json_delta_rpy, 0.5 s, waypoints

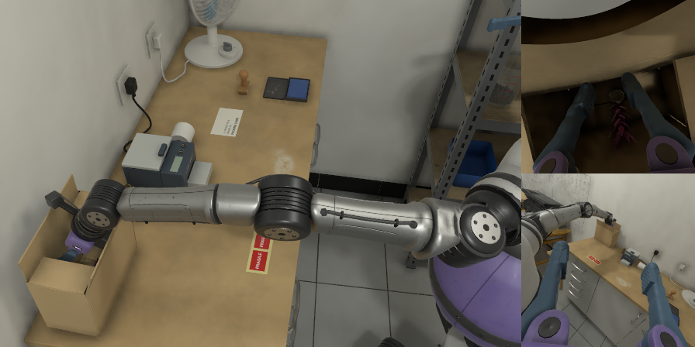R 282 -114 428, 18 98 -7, 98 -18 4, 100. L 545 834 128, 40 40 -83, 71 -70 0, 39. Camera -149 852 965, 56 -40 -72, -58 -81 1

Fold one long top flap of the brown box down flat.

{"right": {"position": {"x": -0.1, "y": 0.0, "z": 0.0}}, "left": {"position": {"x": 6.5, "y": 6.4, "z": 55.0}, "rotation": {"roll": 2.6, "pitch": -2.5, "yaw": 0.0}}}
